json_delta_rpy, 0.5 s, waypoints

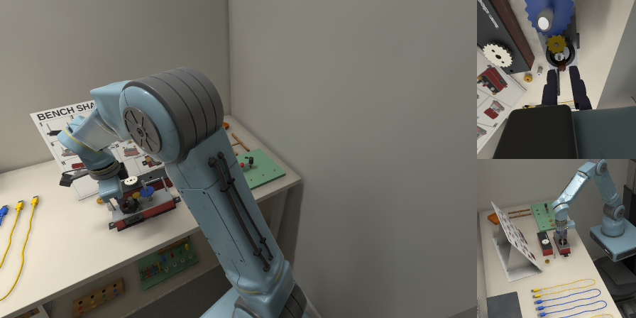R 514 145 104, 1 0 -100, -98 18 -1, 18. Base. Camera 5 130 549, 59 -50 -64, -64 -76 0

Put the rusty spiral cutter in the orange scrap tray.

{"arm": {"position": {"x": -2.0, "y": 0.9, "z": -24.2}, "rotation": {"roll": -0.1, "pitch": 0.1, "yaw": 0.5}}, "base": {"forward": 0.0, "left": 0.3, "turn_left": 0.0}}
